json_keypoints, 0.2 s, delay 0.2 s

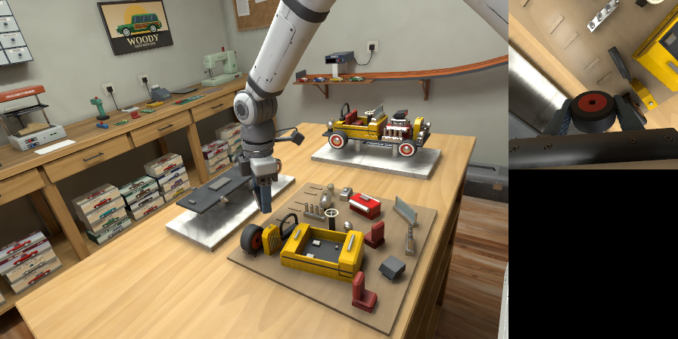R 615 -35 84, 7 4 -100, -80 59 -3, 59. Camera 213 403 451, 62 -66 -43, -77 -62 -15
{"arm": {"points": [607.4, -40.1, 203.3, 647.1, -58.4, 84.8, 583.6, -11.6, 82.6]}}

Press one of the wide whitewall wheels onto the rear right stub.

{"arm": {"points": [635.0, -23.3, 213.7, 668.3, -20.2, 93.4, 599.5, -24.9, 94.0]}}
